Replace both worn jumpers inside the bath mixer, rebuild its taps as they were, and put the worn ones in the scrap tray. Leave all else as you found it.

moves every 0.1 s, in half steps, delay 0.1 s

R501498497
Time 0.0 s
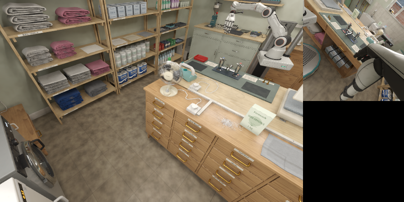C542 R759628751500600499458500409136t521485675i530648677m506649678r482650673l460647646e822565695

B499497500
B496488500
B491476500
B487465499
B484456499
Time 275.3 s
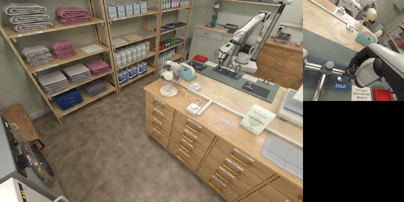C542 R700672613500600501413501451024t520544676i534590678m509590677r486560580l469559572e807573687

R501500502499468498500
R501500502499464498500
R501500502499462498500t504520494r499501499
R501500502499458498500
R500500500498454496500
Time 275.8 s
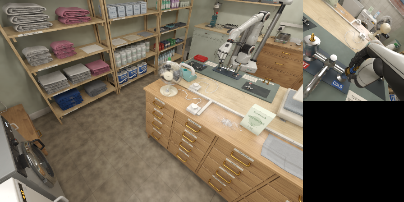C542 R700672613499600501435501424024t521544676i534590678m509590677r486560580l469559572e805573686

R500498500497448497500
R500498500498440496500
R500500500499432498500
R502500499499426498500
R502498499501420497500
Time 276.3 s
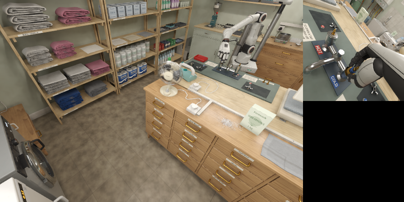C542 R699672613499600501482501402025t522544676i534590678m509590677r485561579l469559572e792575682

R500498500501414497500
R500500500501412497500
R502500499501410497500
R502498499503414497500
R502498499503432497500
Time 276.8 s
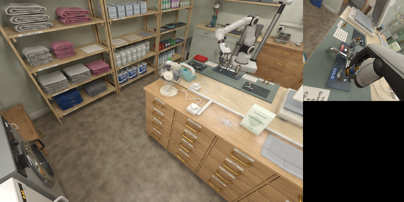C542 R699672613498600499560501420025t521544676i534590678m509589677r485561579l469559572e770583673

R502500499503452497500
R503498501503476497500
hold
hold
Rt501519495i499491497m499491497
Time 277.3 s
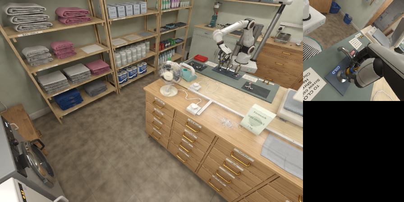C542 R699672612500600500586500448025t522544676i534590678m509589677r485561579l469559572e761589667

R503498501500504500500t501509498i499496499m500496499
R504498500500508500500t501500500i500501500m501500500
R503498501501514502500t501499500m500501500
R503500501500526500500t501499500i500502500m500502500
R503500503500540500500t501499500i500502500m500502500
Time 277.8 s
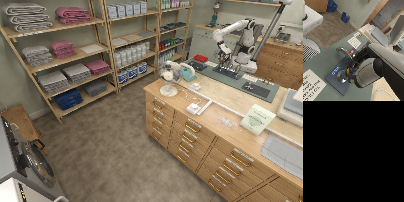C542 R699672612500600501582500443028t521541677i534591678m509590678r485561579l469559572e762588667

R503498503498560501500t500498500i500503500m500503500
R503496503499582503500
R503496503499590503500t500498499
R503496503497590503500i500501500r501499502l500499502
R503496503497588503500t500499500m500501500r501499505l500498505
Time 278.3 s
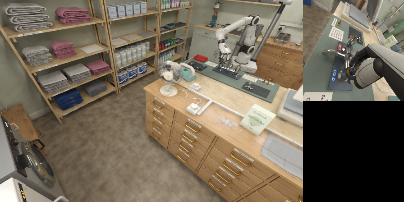C542 R700672612501600502535501406033t521539677i534594678m509593678r485561579l469559572e776580676

R503496503497582503500r501498505l501496506
R503496501498576505500r500498509l501498507
R503496501500570504500r499499506
R501496502500560504500r499500505l500500504
R500498500500554504500r500500503
